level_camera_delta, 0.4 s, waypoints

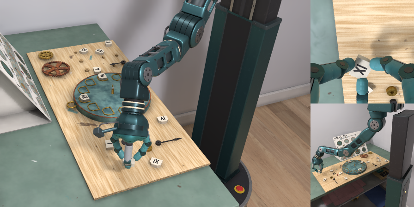R 0 818 837, 0 100 0, 7 0 100, 27, tips 0 -21 153, 19 11 152, -19 11 152. Base. Camera 889, 5 60 80, 100 -9 0

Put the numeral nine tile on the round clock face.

R500409500500500500485t500506498i493496497m507496497 B500500500
